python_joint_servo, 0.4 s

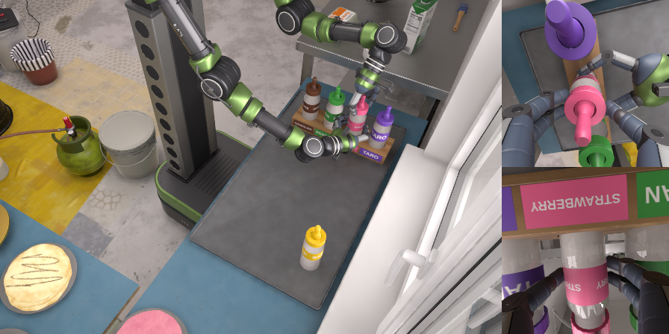R joints -12 23 42 104 -43 145, 600 100 100, -8 98 -20, -100 -8 0, 48, tips 0 -33 145, 12 33 147, -12 33 146. L joints -5 25 83 41 -107 96, 600 106 174, 1 1 -100, -20 -98 -1, 44, tips 0 32 145, 12 -29 147, -12 -30 147. Torso joints 694. Base. Camera 892 -894 1137, -36 49 -79, 81 59 -1
right.servo_j([-0.207, 0.398, 0.739, 1.817, -0.753, 2.534])
right.gripper.move(0.048)
right.move_thumb(0.000, -0.033, 0.145)
right.move_index(0.012, 0.033, 0.147)
right.move_middle(-0.012, 0.033, 0.146)
left.servo_j([-0.089, 0.437, 1.440, 0.723, -1.866, 1.680])
left.gripper.move(0.044)
left.move_thumb(0.000, 0.032, 0.145)
left.move_index(0.012, -0.029, 0.147)
left.move_middle(-0.012, -0.030, 0.147)
torso.move(0.694)
base.move(0.000, 0.000, 0.000)

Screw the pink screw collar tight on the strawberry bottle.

right.servo_j([-0.205, 0.399, 0.738, 1.814, -0.755, 2.537])
right.gripper.move(0.033)
right.move_thumb(0.000, -0.011, 0.139)
right.move_index(0.012, 0.014, 0.142)
right.move_middle(-0.012, 0.013, 0.141)
left.servo_j([-0.088, 0.387, 1.518, 0.694, -1.718, 1.907])
left.gripper.move(0.052)
left.move_thumb(0.000, 0.036, 0.145)
left.move_index(0.012, -0.033, 0.146)
left.move_middle(-0.012, -0.034, 0.147)
